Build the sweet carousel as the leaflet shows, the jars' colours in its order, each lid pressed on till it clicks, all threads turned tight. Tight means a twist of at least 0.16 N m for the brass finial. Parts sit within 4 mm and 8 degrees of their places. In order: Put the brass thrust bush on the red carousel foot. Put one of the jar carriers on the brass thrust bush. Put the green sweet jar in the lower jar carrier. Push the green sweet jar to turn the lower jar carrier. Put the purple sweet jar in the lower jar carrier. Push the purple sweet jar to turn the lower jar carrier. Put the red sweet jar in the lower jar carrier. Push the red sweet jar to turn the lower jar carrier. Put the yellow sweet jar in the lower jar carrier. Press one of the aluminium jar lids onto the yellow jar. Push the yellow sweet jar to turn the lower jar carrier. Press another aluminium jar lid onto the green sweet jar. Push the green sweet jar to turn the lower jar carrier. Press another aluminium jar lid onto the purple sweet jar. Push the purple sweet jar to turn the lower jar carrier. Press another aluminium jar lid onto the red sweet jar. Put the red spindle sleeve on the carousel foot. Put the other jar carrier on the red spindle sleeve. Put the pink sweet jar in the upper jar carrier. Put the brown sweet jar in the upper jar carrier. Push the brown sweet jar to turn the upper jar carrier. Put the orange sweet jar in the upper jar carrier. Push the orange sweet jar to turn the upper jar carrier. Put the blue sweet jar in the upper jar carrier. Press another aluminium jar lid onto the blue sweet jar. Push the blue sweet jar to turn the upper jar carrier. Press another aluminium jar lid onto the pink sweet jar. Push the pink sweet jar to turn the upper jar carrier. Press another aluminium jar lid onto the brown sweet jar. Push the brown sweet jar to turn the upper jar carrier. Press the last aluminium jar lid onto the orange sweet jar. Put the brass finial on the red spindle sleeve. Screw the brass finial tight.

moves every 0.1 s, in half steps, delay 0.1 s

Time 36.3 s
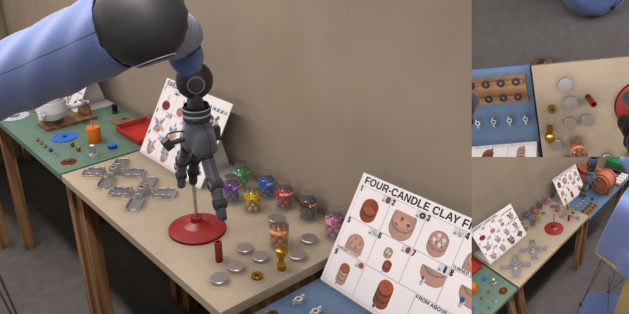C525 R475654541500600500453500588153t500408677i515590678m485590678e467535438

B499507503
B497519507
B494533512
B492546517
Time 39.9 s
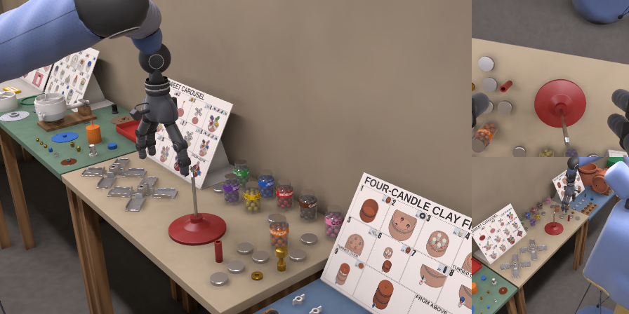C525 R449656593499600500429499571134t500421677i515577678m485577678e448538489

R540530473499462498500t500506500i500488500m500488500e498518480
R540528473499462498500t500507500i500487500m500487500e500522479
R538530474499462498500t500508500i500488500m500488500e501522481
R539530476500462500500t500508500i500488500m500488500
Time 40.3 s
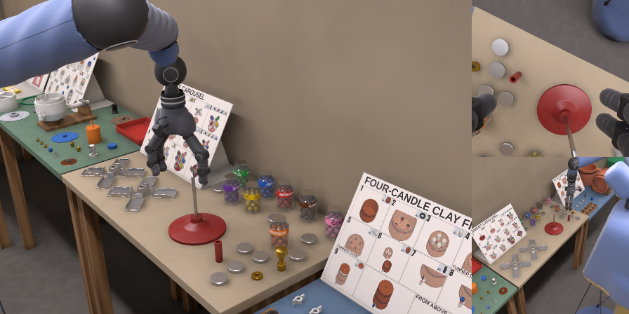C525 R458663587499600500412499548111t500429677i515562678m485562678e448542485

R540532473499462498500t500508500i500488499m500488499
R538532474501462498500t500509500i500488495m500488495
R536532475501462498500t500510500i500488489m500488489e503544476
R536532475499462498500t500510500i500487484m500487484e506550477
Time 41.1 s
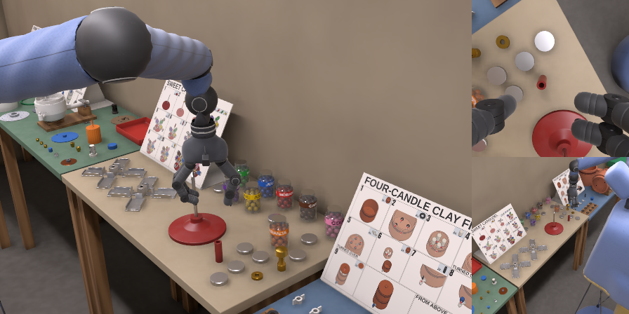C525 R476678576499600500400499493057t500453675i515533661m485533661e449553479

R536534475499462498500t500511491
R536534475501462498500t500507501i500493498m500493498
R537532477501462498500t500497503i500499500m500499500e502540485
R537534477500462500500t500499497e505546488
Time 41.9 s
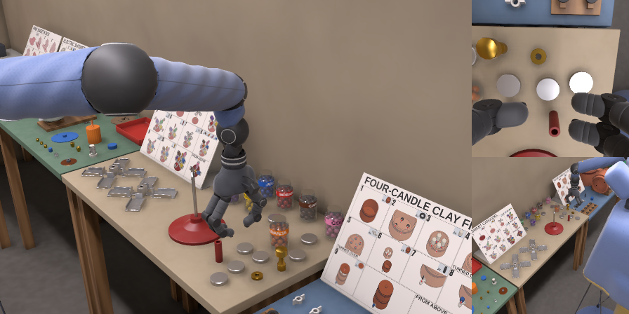C525 R494695565499600500422499437042t500466659i515530660m485530660e450568475

R532538476499462498500e504532499
R532534480499464498500e504528501
R523528487499472498500t500499500e504530501
R512520490499480498500e501526498
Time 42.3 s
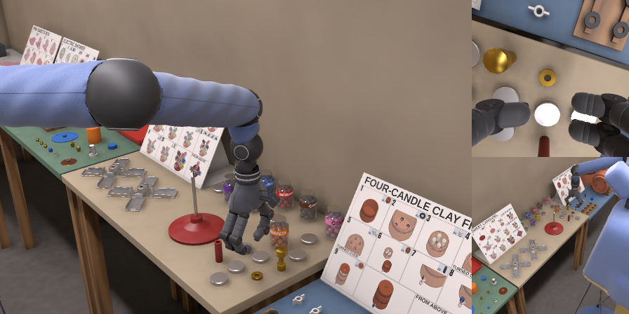C525 R501702561499600500439500420039t500469659i515530660m485530660e451573475

R503508495
hold
R499494502
hold
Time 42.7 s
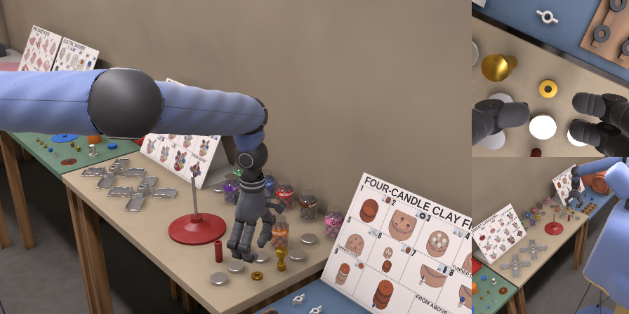C525 R503705559500600500447500415040t500468659i515530660m485530660e451575475

hold
hold
R496496501
R494494502
hold
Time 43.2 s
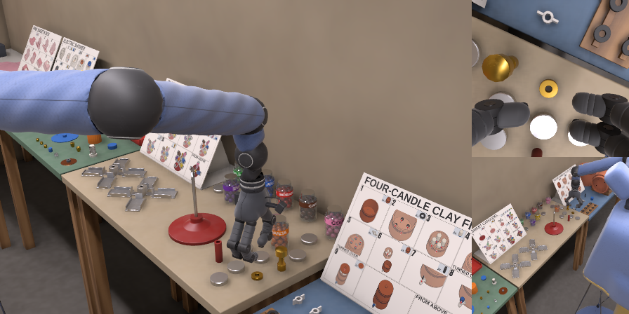C525 R503705560500600500447500415040t500468659i515530660m485530660e451576475

R496494501
hold
hold
R498516501
R501536502500498500500
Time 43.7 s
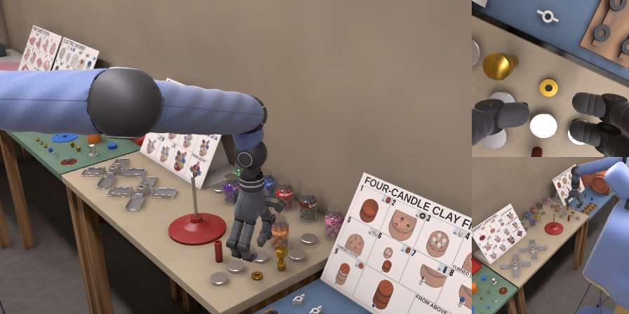C525 R503705560500600500447500415040t500468659i515530660m485530660e451575475

R502560501
R502574501
R500568500502500499500
R500548500
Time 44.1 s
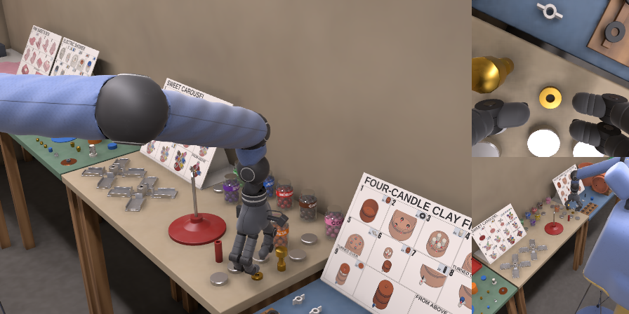C525 R504717560499600499447499415040t500468659i515531660m485531660e453580479

R498528501
R496514501
Re504498505
hold
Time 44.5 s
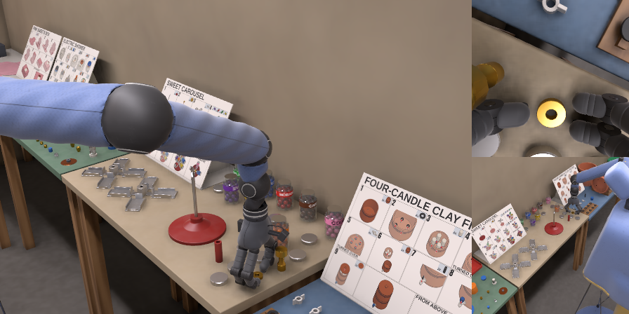C525 R504725560500600500447500415040t500468658i515530660m485530660e454584480

R498502501
hold
hold
R496500501i500500501m500500501
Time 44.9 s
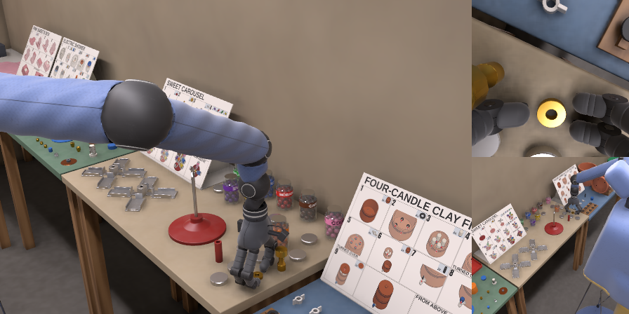C525 R504725560500600500447500415040t500468658i515531659m485531659e454583481

R496498501t500505500i500496501m500496501
hold
Ri500495500m500495500
Rt500503500i500495500m500495500
Ri500495500m500495500
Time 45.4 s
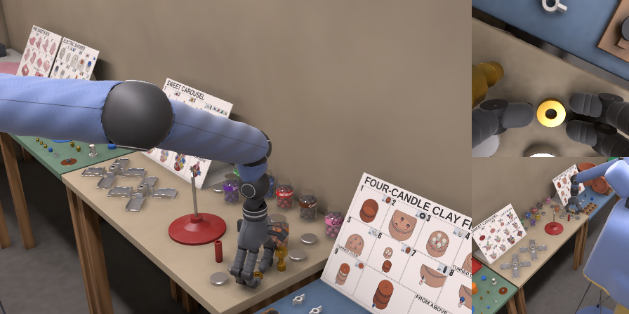C525 R504725560500600500447500415031t500473658i515526660m485526660e454583480

Rt500502500i500496500m500496500
Rt500502501i500496501m500496501
Rt500503501i500496501m500496501
Rt500504500i500496500m500496500
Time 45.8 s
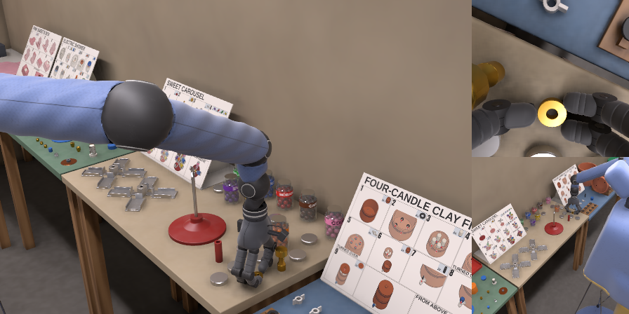C525 R504725560500600500447500415024t500475659i515521660m485521660e454583480

Rt500504500i500495500m500495500
Rt500500499i500499500m500499500
Rt500501499i500499499m500498499
Rt500502498i500498498
Rt500504499i500498499m500497499
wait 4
R496496501
R496490501
R495476504500502500500
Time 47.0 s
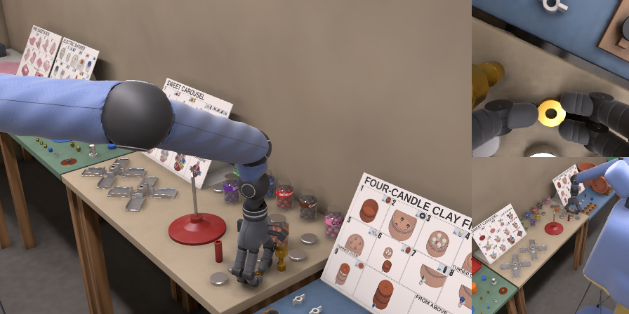C525 R504725560500600500447500415020t500477658i515519660m485519660e454583480

R490462509500504500500
R479446527500512500500
R469434543500518500500
R461426558500522500500
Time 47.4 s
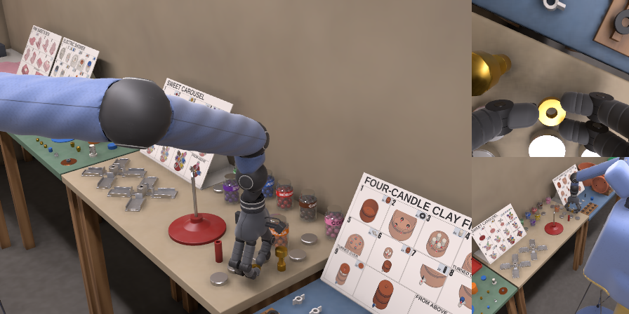C525 R502718563500600501444500417020t500477658i515519660m485520660e453581479

R455428566498526501500e511474530
R452430571498526501500e513470538
R451432573500526500500
R451434573501526502500
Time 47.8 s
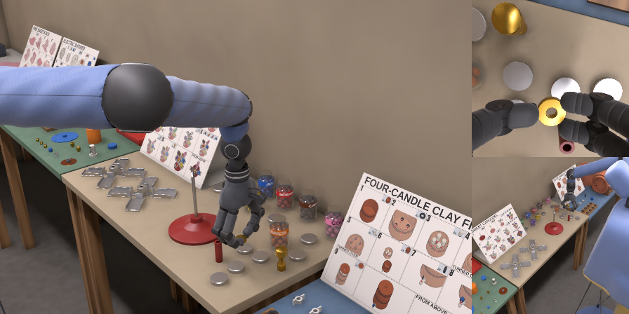C525 R493704576500600500430501429020t500477658i515519660m485520660e455575483

R448436572499526502500
R449436574499526502500
R449436576500526500500e513468552
R449436574500526500500e510446555
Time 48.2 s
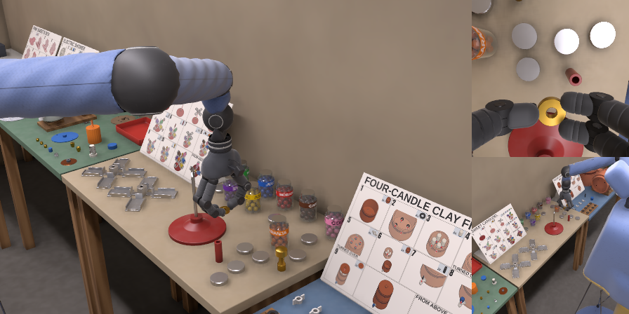C525 R482689593500600500416500446020t500477658i515519660m485520660e458568494

R448436576500526500500e509442564
R448438576501526502500e508454560
R448440576501526502500e504444568
R449444574501524502500e502446568
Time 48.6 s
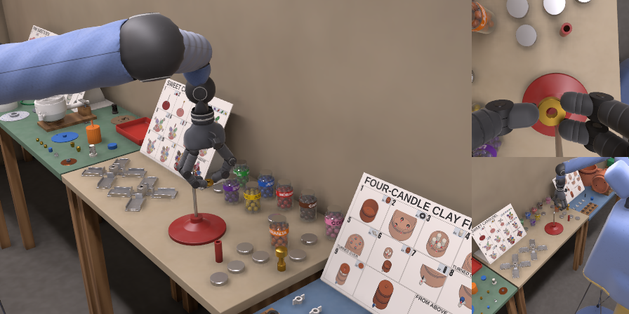C525 R472678607501600500408501461020t500477658i515519660m485520660e459559504

R450452571500522500500e502464564
R458466556500518500500e504484549
R472478538500514500500
R485488519
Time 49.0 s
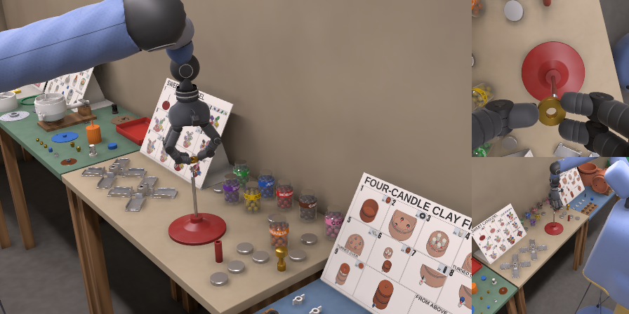C525 R463668621501600500403501476020t500477658i515519660m485520660e459550518

hold
hold
hold
R498508499501500502500
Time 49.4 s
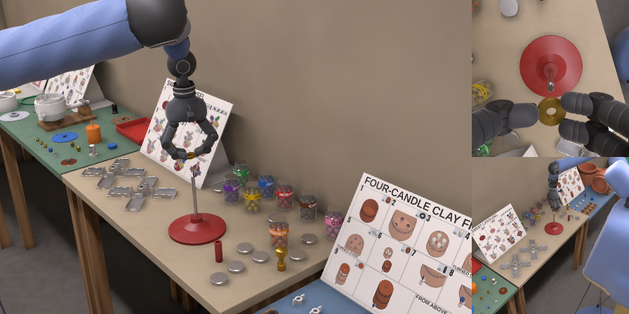C525 R461667623501600500402501479020t500477658i515519660m485520660e459549520

R500520494
R502534487499500502500
R502540487499500502500
R501536489
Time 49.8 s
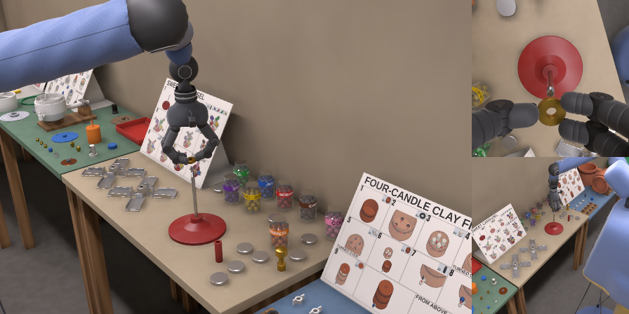C525 R461672622499600500402499479020t500477658i515519660m485520660e460552519

R500524494
R498514499
R496506501t500502499m500496497
hold
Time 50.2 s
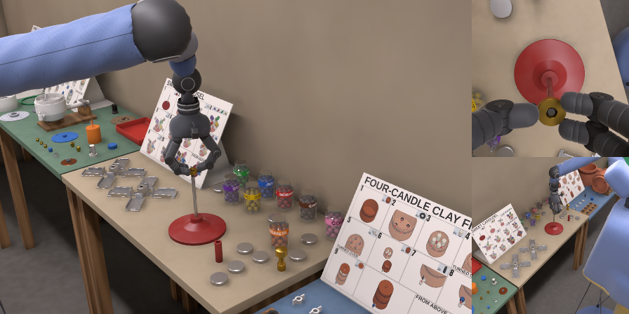C525 R462678621498600500402498479020t500477658i515519660m485520660e461556519

R498498501
hold
hold
R498500501
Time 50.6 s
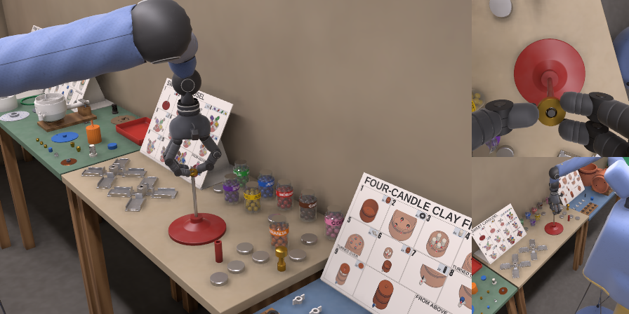C525 R462679621498600500402498479020t500477658i515519660m485519660e461556519

R498504501
R496508501e501504504
R496512501
R498510499
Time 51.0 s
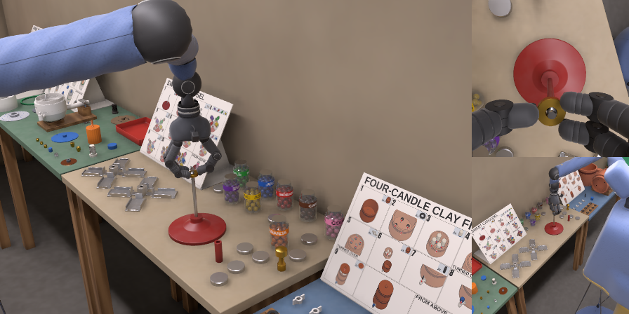C525 R462680621498600500402498479020t500477658i515519660m485519660e461557519

R498506499
hold
hold
hold
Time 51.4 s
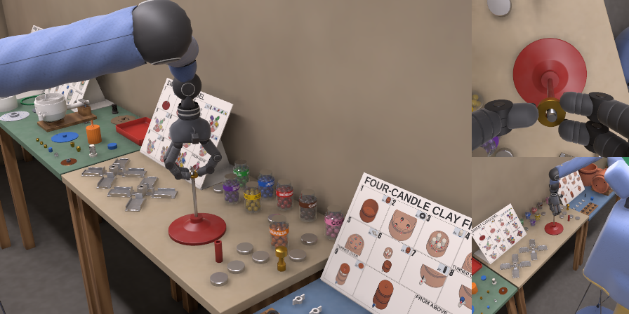C525 R462681621498600500402498479020t500477658i515519660m485519659e461557520

R498498501501500510500
R498494501503500518500
hold
R496498501501500504500
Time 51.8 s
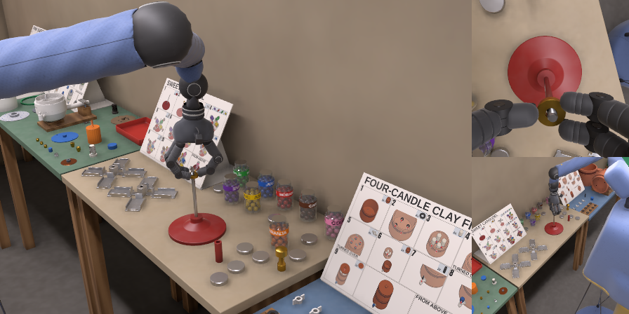C525 R462681621491600501403491479020t500477658i515519660m485520659e461558518

R496502501
R496504501
R496504501
R496502501
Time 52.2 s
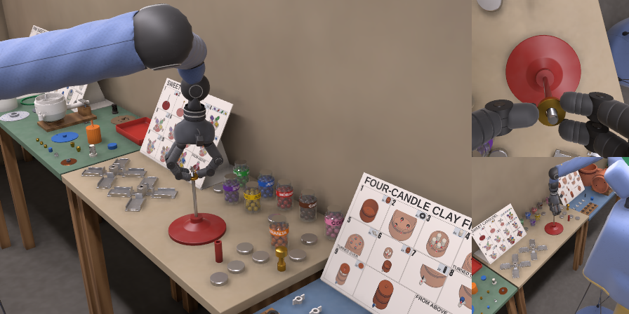C525 R462682621490599501403491479020t500477658i515519660m485519659e462559518

hold
hold
R498506501
R498518501502500501500m500497499
